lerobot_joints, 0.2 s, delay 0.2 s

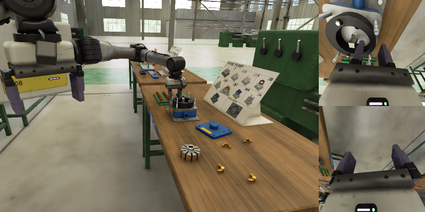R joints 105 26 -88 94 -76 97 -110, 519 -77 1131, 0 0 -100, 0 -100 0, 94. L joints 104 112 -110 119 81 -87 -27, 259 583 930, 1 2 -100, -57 -82 -2, 38. Torso joints 304. Camera 911 -175 1256, -66 66 -36, 70 72 2
{"right_j1.pos": 105.0, "right_j2.pos": 25.7, "right_j3.pos": -88.0, "right_j4.pos": 94.2, "right_j5.pos": -75.8, "right_j6.pos": 97.4, "right_j7.pos": -110.4, "right_grip.pos": 100, "left_j1.pos": 104.3, "left_j2.pos": 112.3, "left_j3.pos": -109.7, "left_j4.pos": 118.7, "left_j5.pos": 81.2, "left_j6.pos": -86.8, "left_j7.pos": -27.4, "left_grip.pos": 40, "t1.pos": 304.4}

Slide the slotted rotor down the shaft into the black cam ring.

{"right_j1.pos": 105.0, "right_j2.pos": 25.6, "right_j3.pos": -88.0, "right_j4.pos": 94.1, "right_j5.pos": -75.8, "right_j6.pos": 97.4, "right_j7.pos": -110.4, "right_grip.pos": 100, "left_j1.pos": 106.1, "left_j2.pos": 105.2, "left_j3.pos": -108.7, "left_j4.pos": 119.5, "left_j5.pos": 84.0, "left_j6.pos": -89.2, "left_j7.pos": -19.3, "left_grip.pos": 49, "t1.pos": 304.7}
